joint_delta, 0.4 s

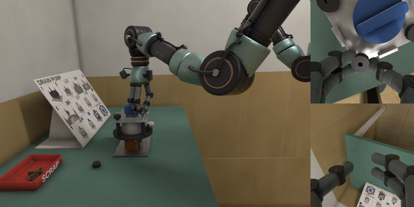R joints 13 -3 132 -3 -112 -146, 506 -232 312, 54 0 -84, -68 58 -44, 24, tips 0 -21 145, 12 20 146, -12 20 146. L joints 23 10 90 10 -113 105, 528 296 158, 0 -1 -100, 26 -97 1, 16, tips 0 16 145, 12 -16 146, -12 -17 146. Torso joints 823. Base. Camera -8 730 349, 71 -66 -24, -68 -73 -3

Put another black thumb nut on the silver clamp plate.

Rt500499500i500500500m500500500 L496493489487512441486t500485494i500512496m500512496 B500500500
